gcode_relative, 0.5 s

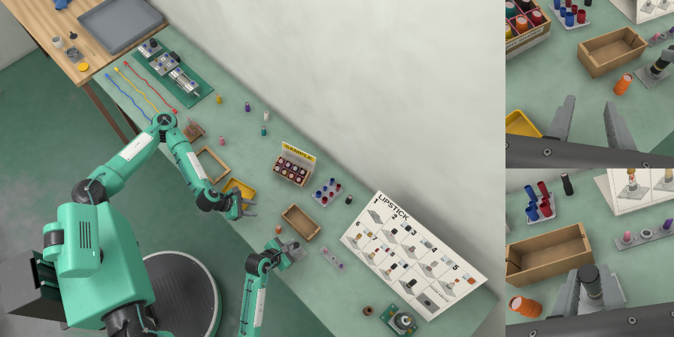R 669 -164 78, 80 13 -58, 15 -99 -1, 24. L 589 35 103, 72 -29 -63, -38 -93 0, 36. Base. Camera 443 -468 1490, 14 43 -89, 90 -43 -7

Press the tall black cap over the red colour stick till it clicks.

T1 G91 G1 X-5.1 Y-0.8 Z4.4 A0.0 B0.0 C0.0 S39.7
